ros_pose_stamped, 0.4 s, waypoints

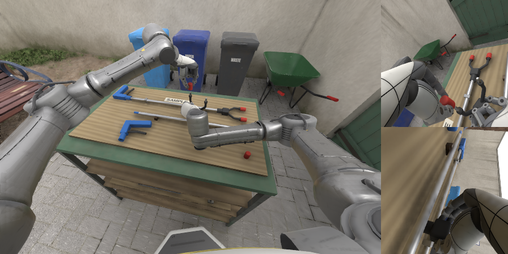R 672 -103 916, 65 -56 -51, 65 76 0, 34, tips 14 23 134, 25 74 136, 7 74 135, -11 47 60. L 703 -73 1051, 7 -6 -100, -47 88 -9, 6, tips 16 -36 134, 17 -67 135, 7 -49 68, -11 -46 60. Base. Camera 136 -10 1373, 68 -8 -73, -12 -99 0
right_pose: {position: {x: 0.6720, y: -0.1029, z: 0.9161}, orientation: {x: 0.302, y: 0.814, z: -0.174, w: 0.466}}
right_gripper: {position: 0.0342}
right_thumb: {thumb_x: 0.0141, thumb_y: 0.0232, thumb_z: 0.1340}
right_index: {index_x: 0.0254, index_y: 0.0735, index_z: 0.1358}
right_middle: {middle_x: 0.0072, middle_y: 0.0736, middle_z: 0.1352}
right_ring: {ring_x: -0.0108, ring_y: 0.0466, ring_z: 0.0605}
left_pose: {position: {x: 0.7034, y: -0.0730, z: 1.0507}, orientation: {x: -0.246, y: 0.968, z: -0.038, w: 0.026}}
left_gripper: {position: 0.0057}
left_thumb: {thumb_x: 0.0162, thumb_y: -0.0361, thumb_z: 0.1338}
left_index: {index_x: 0.0170, index_y: -0.0672, index_z: 0.1352}
left_middle: {middle_x: 0.0069, middle_y: -0.0488, middle_z: 0.0676}
left_ring: {ring_x: -0.0112, ring_y: -0.0464, ring_z: 0.0602}
base: {forward: 0.0000, left: 0.0000, turn_left: 0.000}

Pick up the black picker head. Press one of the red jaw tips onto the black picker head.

right_gripper: {position: 0.0197}
right_thumb: {thumb_x: 0.0170, thumb_y: 0.0511, thumb_z: 0.1260}
right_index: {index_x: 0.0243, index_y: 0.0586, index_z: 0.1314}
right_middle: {middle_x: 0.0064, middle_y: 0.0606, middle_z: 0.1303}
right_ring: {ring_x: -0.0108, ring_y: 0.0467, ring_z: 0.0605}
left_pose: {position: {x: 0.7032, y: -0.0733, z: 1.0432}, orientation: {x: -0.246, y: 0.969, z: -0.028, w: 0.013}}
left_gripper: {position: 0.0000}
left_thumb: {thumb_x: 0.0192, thumb_y: -0.0611, thumb_z: 0.1238}
left_index: {index_x: 0.0212, index_y: -0.0408, index_z: 0.1246}
left_middle: {middle_x: 0.0068, middle_y: -0.0480, middle_z: 0.0683}
left_ring: {ring_x: -0.0111, ring_y: -0.0462, ring_z: 0.0604}
